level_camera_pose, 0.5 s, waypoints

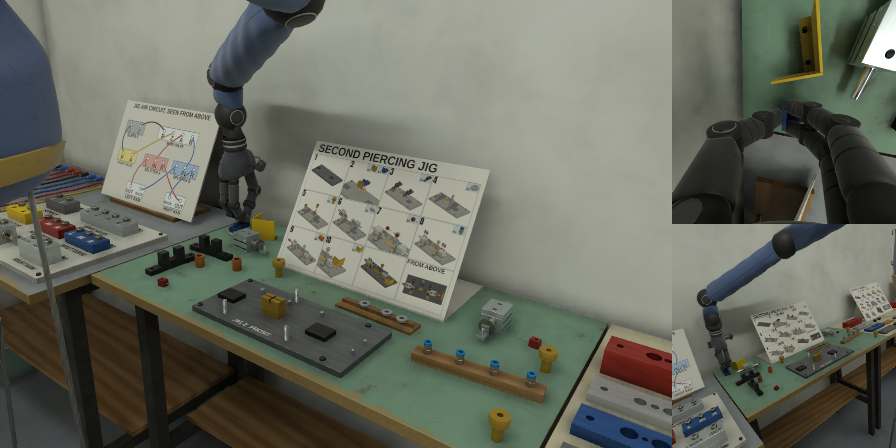R -232 473 1391, 7 99 12, -53 14 -84, 0, tips 0 -11 175, 15 11 178, -15 11 177. Base. Camera 521, 1 34 94, 100 -2 0
R442618598507599512447514416000t500500500i500500500m500500500 B500500500

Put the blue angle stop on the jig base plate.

R448604585512599508419514442000t500517491i500486494m500488494
